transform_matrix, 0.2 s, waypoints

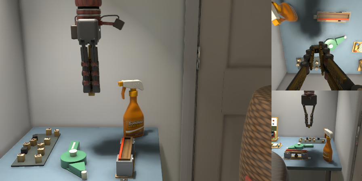R 514 -315 202, 0 0 -100, 17 99 0, 12. Base. Camera 542 492 381, -18 -95 -24, -98 19 -1
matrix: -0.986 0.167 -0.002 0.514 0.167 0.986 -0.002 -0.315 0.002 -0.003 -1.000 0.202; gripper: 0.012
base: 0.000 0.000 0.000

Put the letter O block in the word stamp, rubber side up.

matrix: -0.985 0.174 -0.008 0.502 0.174 0.985 0.007 -0.306 0.009 0.006 -1.000 0.202; gripper: 0.000
